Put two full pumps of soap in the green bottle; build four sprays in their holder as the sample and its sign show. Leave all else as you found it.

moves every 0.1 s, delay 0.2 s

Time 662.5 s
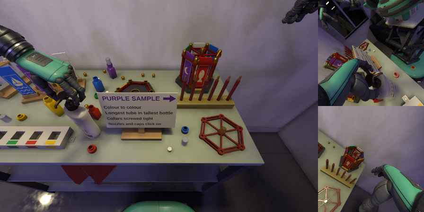C549 R581526333500600500501500600096t515488623i521606624m504606625r487607622l472604602e620522248 L427567318499600495401500515052t515487624i524420625m506420625r490459565l479460559e372538254 E500540

L500482499
L500493499l500501500
hold
L500499500
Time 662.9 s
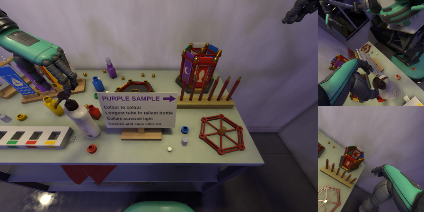C549 R581526333500600500501500600096t515488623i521606624m504606625r487607622l472604602e620522248 L427558318499600495401500515052t515487624i524420625m506420625r490459566l479460559e373537256 E500540

hold
Lt500501500i499498501m500501499
Lt500507501i498490502m499515492
L500500500t500516501i495482501m499532474
Lt500522499i494479498m500531461
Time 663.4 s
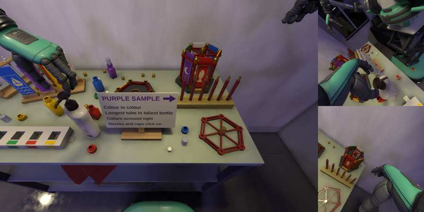C549 R581526333500600500501500600096t515488623i521606624m504606625r487607622l472604602e620522248 L427557318499600495401500515053t515487624i523418626m506421625r490460566l479461559e373537256 E500540

Lt500518498i493485497m501520460
Lm501507475
hold
Li500498499m500500496
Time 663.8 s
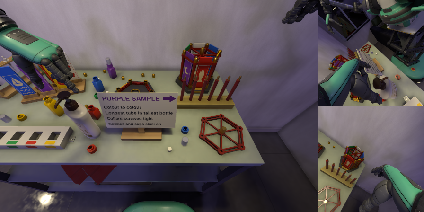C549 R581526333500600500501500600096t515488623i521606624m504606625r487607622l472604602e620522248 L427557318499600495401500515069t515510624i516396625m506456582r490460566l479461559e373537256 E500540

hold
hold
L501500506500498500500t500494501i500502500
L503500513499496500500t500488501i499507500
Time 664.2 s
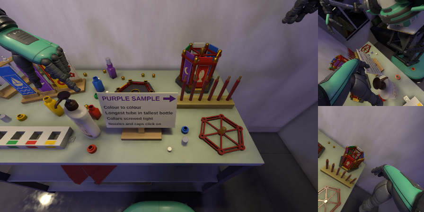C549 R581526333500600500501500600096t515488623i521606624m504606625r487607622l472604602e620522248 L427558318499600495401500515070t515512623i515398625m506456575r490460566l479461559e373537256 E500540

L504500519498494500500t500484501i499511500
L505500523497492500500t500487500i500508499
L506499526497491500500t500488500i500509499
L506499528497491500500t500487500i500512500e512498520
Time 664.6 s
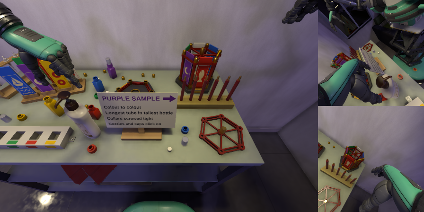C549 R581526333500600500501500600096t515488623i521606624m504606625r487607622l472604602e620522248 L428558324500600493400500508051t515498624i515408626m506456575r490460566l479461559e376538262 E500540

L505500528497490500500t500486500i500513500
L505500528497490500500t500494500i500508500
L506500528498490500500t501492499i501509499m500500498r500500499
L506499529498490500500t500502500i500502500m500501500r499500500
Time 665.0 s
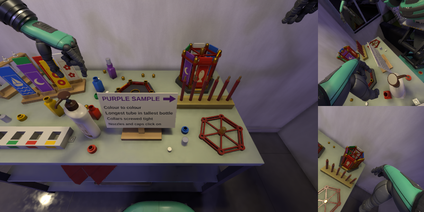C549 R581526333500600500501500600096t515488623i521606624m504606625r487607622l472604602e620522248 L431558334501599488400501495032t515485624i515420625m506456575r490460566l479461559e380538269 E500540

L505499529497490500500t500498500i500503500
L506500528497490499500t500491499i501510499m501500500r500500499
L506500527498490499500t502475494i503525494m500500497r500500497l501499498
L505500527498491500500t500499500i500501500m500499500r501500500l500499500
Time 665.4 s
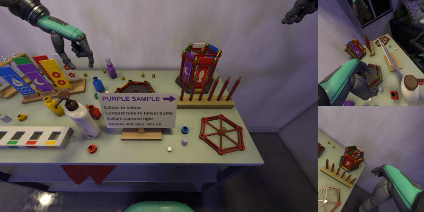C549 R581526333500600500501500600096t515488623i521606624m504606625r487607622l472604602e620522248 L434558348504598483402500479025t515481624i515426625m506457574r490460566l479461559e389537279 E500540

L504500524498492500500t500508502i499491502r500500501l500500501
L504499520498493499500t499514503m500500502
L503500515499495499500
L502500511500496500500
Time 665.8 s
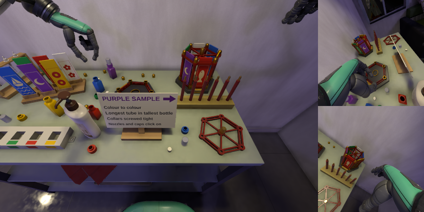C549 R581526333500600500501500600096t515488623i521606624m504606625r487607622l472604602e620522248 L436558359507598480406500466018t515476624i516430625m506456574r490460566l479461559e397535286 E500540

L501499506
L500499501500499500500
hold
L500500500
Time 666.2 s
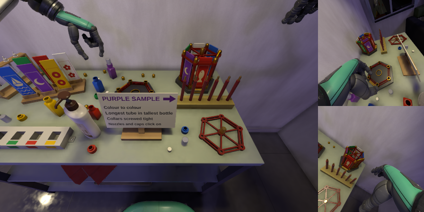C549 R581526333500600500501500600096t515488623i521606624m504606625r487607622l472604602e620522248 L437558363509597479408500462023t515479624i515427626m506457574r490460566l478461560e399534288 E500540

hold
hold
hold
B500504500
B500511500
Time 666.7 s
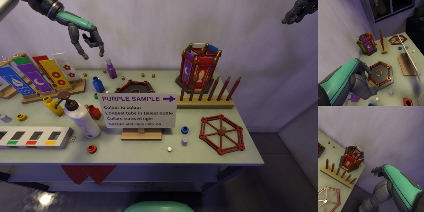C549 R581526333500600500501500600096t515488623i521606624m504606625r487607622l472604602e620522248 L437558363509597479408500462023t515479624i515427626m506457574r490460566l478461560e399534288 E500540

B500520500
B500529500
B501537500
B501543500
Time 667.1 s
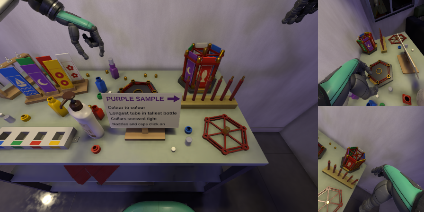C549 R581526333499600500501500600096t515488623i521606624m504606625r487607622l472604602e619522248 L437558363508597479408500462023t515479624i515427626m506457574r490460566l478461560e398534288 E500540

B501548500
B500554500
B501558499
B501562499
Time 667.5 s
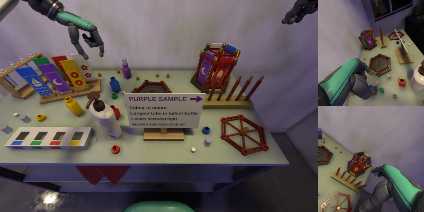C549 R581526333500600500501500600096t515488623i521606624m504606625r487607622l472604602e619522248 L437558363508597479408500462023t515479624i515427626m506457574r490460566l478461560e399534288 E500540

B501564500
B500566500
B501566500
B501565500
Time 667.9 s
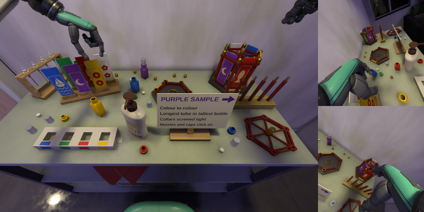C549 R581526333500600500501500600096t515488623i521606624m504606625r487607622l472604602e620522248 L437558363509597479408500462023t515479624i515427626m506457574r490460566l478461560e399534288 E500540

B501562500
B500559500
B500556500
B501551500
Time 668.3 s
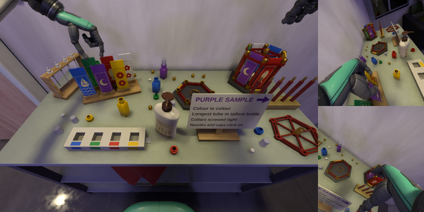C549 R581526333500600500501500600096t515488623i521606624m504606625r487607622l472604602e620522248 L437558363509597479408500462023t515479624i515427626m506457574r490460566l478461560e400534288 E500540

B501545500
B501538500
B500530500
B500522500
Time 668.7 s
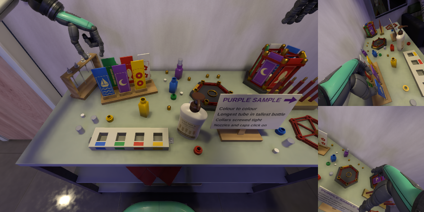C549 R581526333500600500501500600096t515488623i521606624m504606625r487607622l472604602e621522248 L437558363509597479408500462023t515479624i515427626m506457574r490460566l478461560e400534288 E500540

B500514500
B500507500
hold
hold
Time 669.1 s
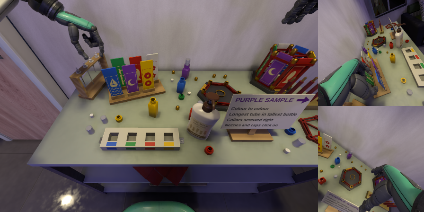C549 R581526333500600500501500600096t515488623i521606624m504606625r487607622l472604602e621522248 L437558363509597479408500462023t515479624i515427626m506457574r490460566l478461560e400534288 E500540

hold
hold
hold
L499499505499495499500
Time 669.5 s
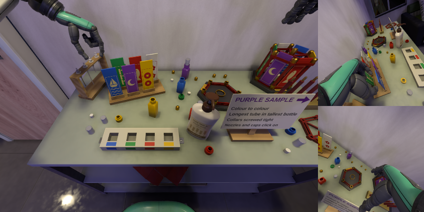C549 R581526333500600500501500600096t515488623i521606624m504606625r487607622l472604602e620522248 L437558363509597479408500462023t515479624i515427626m506457574r490460566l478461560e399534288 E500540

L500498510497490498500
L501498514496486497500
L500499516496484497500
L499500518496483496500
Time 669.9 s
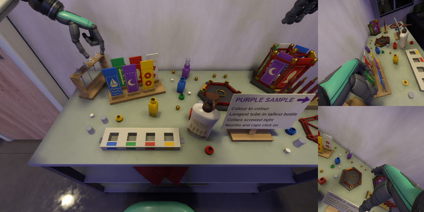C549 R581526333500600500501500600096t515488623i521606624m504606625r487607622l472604602e620522248 L437557366514596477413501450023t515479624i515427626m506457574r490460566l478461560e401534289 E500540

L499501517496483496500
L499502517496482496500
L500503517497482496500
L500504516497483495500
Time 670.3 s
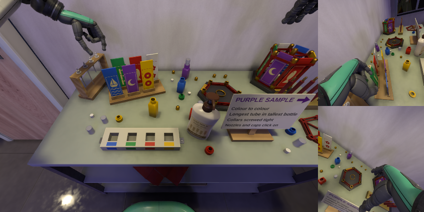C549 R581526333500600500501500600096t515488623i521606624m504606625r487607622l472604602e620522248 L437558374525594476429501430023t515479624i515427626m506457574r490460566l478461560e403534290 E500540

L499505515497483495500
L499506515498482495500
L499507515498482495500
L500508515498483494500
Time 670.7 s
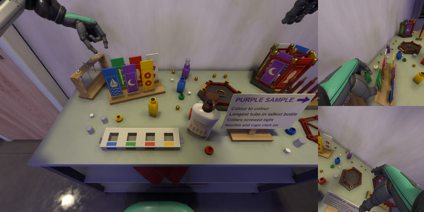C549 R581526333500600500501500600096t515488623i521606624m504606625r487607622l472604602e620522248 L438560381538590480450502414023t515479624i515427626m506457574r490460566l478461560e402536290 E500540

L499508515498483494500e495504496
L499509514498482495500
L500509513499482495500
L500510513499483494500
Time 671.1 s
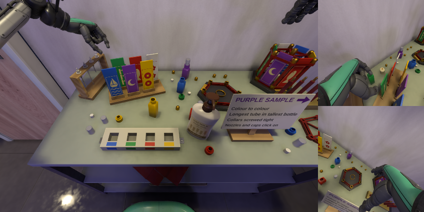C549 R581526333500600500501500600096t515488623i521606624m504606625r487607622l472604602e620522248 L438563388549586488474502404023t515480624i515427626m506457574r490460566l478461560e401538288 E500540

L499510513499483494500
L500512512500482494500
L501512511501482494500
L500513510501482494500
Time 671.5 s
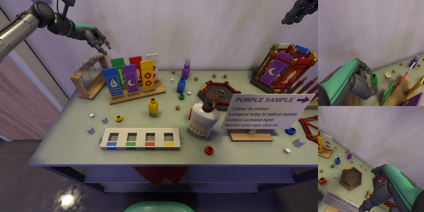C549 R581526333500600500501500600096t515488623i521606624m504606625r487607622l472604602e620522248 L438568394558582501500501400023t515480624i515427626m506457574r490460566l478461560e398542286 E500540

L500513510501483494500
L500514510501483494500
L500513510501482494500e496501497
L501514509501483495500
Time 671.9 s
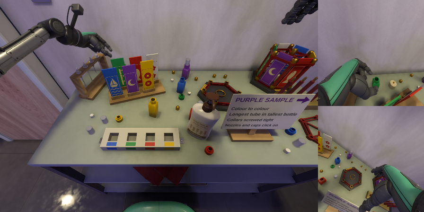C549 R581526333500600500501500600096t515488623i521606624m504606625r487607622l472604602e620522248 L439574399562576518525502403023t515480624i515427626m506457574r490460566l478461560e396545284 E500540

L501514508501484495500
L501516506501488496500
L501517504501493497500
L501512502
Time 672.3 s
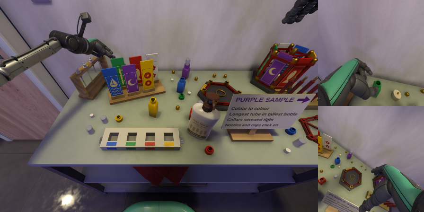C549 R581526333500600500501500600096t515488623i521606624m504606625r487607622l472604602e620522248 L439580403562571533546501411023t515480624i515427626m506457574r490460566l478461560e396546284 E500540

L500504501500499499500
L500500500500499500500
hold
hold
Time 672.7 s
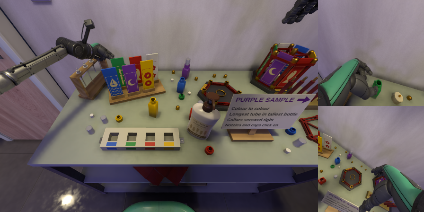C549 R581526333500600500501500600096t515488623i521606624m504606625r487607622l472604602e620522248 L439583404562570535549500413023t515480624i515427626m506457574r490460566l478461560e396548284 E500540

L505507503t500499500i500501500
L510514506
L511516507499500500500
L510513506t500499500
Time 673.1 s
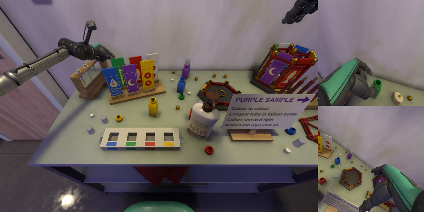C549 R581526333500600500501500600096t515488623i521606624m504606625r487607622l472604602e620522248 L441585405562571535549500413022t515479624i515427626m506457574r490460566l478461560e397548284 E500540

L509512505
L507511504
L504506502
hold
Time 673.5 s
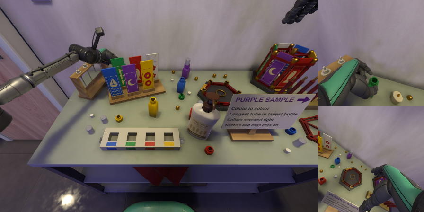C549 R581526333500600500501500600096t515488623i521606624m504606625r487607622l472604602e620522248 L445592407562571534549499413021t515478624i516428626m506457574r490460566l478461560e403551288 E500540

hold
Lt500498500i500503500
Lt500496500i500505500
Lt500496500i500505500
Lt500496500i500506500
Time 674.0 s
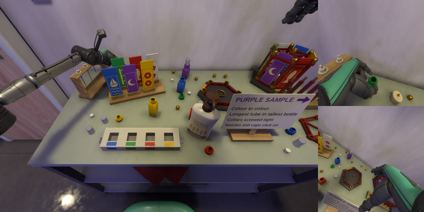C549 R581526333500600500501500600096t515488623i521606624m504606625r487607622l472604602e620522248 L445592407562571534549500413018t515477624i516430626m506457574r490460566l478461560e404551288 E500540

Lt500496500i500506500
Lt500496500i500506500
Lt499496500i500506500
Lt500498500i500504499
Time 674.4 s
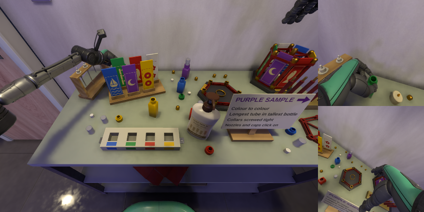C549 R581526333500600500501500600096t515488623i521606624m504606625r487607622l472604602e620522248 L445592407562571534549500413011t516472624i516436626m506457574r490460566l478461560e404551288 E500540

Lt500492498i501510497m500500498r500500498l500500498
Lt501485495i502515494m500500497r500500497l501500497
Lt502482494i503516494m500500497
Lt502481494i503517494m500500497r500500497l501499497
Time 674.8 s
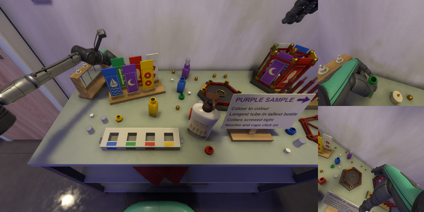C549 R581526333500600500501500600096t515488623i521606624m504606625r487607622l472604602e620522248 L445592407562571534549500413009t515471624i515439625m506456573r490460564l478461558e404551288 E500540

Lm500500497r500500497
Lt502482495m500500497l501499498
Lm500500497r500500497l500500498
L501497500
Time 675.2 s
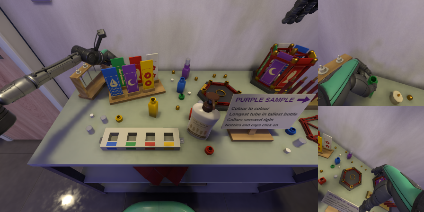C549 R581526333500600500501500600096t515488623i521606624m504606625r487607622l472604602e620522248 L445592407562571534549500413008t515470624i516439625m506456569r490460561l479460555e404551288 E500540

L501486500t502483495m500500497r500499497l500500498
L500472499
L499458499m500500497r500499498l500499498e493481500
L500449499499500501500e495476502
L501445499e498476503
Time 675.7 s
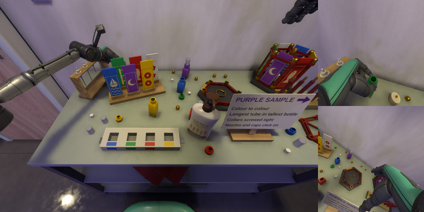C549 R581526333500600500501500600096t515488623i521606624m504606625r487607622l472604602e620522248 L446584407562571535549500413008t515470624i516439625m507456566r490459558l479460553e402547288 E500540

L503445498499500501500m500499498r499499499l500499499
L509446496498500501500
L517449493
L526454488498500501500
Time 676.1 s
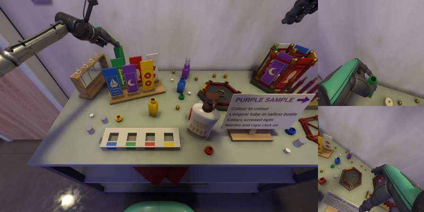C549 R581526333500600500501500600096t515488623i521606624m504606625r487607622l472604602e620522248 L446561407560572534550499413008t515470624i516439625m507456563r490458557l478459551e402538289 E500540

L534461484497500502500e508478505
L540468480497500502500
L543474477497500502500
L544481473497500502500
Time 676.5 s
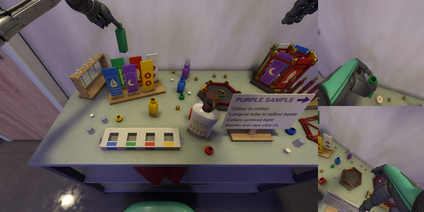C549 R581526333500600500501500600096t515488623i521606624m504606625r487607622l472604602e620522248 L458543401559575531550497413008t515470624i516439625m507455563r490458556l478458551e405529291 E500540

L544487468496500502500
L541494465496500502500e506490502
L540499463497501502500
L538502461497501502500
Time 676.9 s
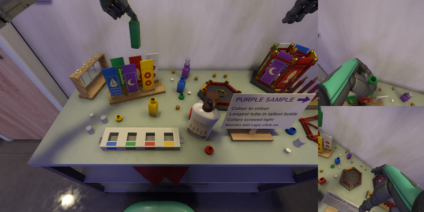C549 R581526333500600500501500600096t515488623i521606624m504606625r487607622l472604602e620522248 L477535388556578528550494414008t515470624i516439625m507455563r490458556l478458551e408524292 E500540

L537505460496500502500
L535510458496500502500
L532515458496501502500e506498502
L527521458496501502500e503500501
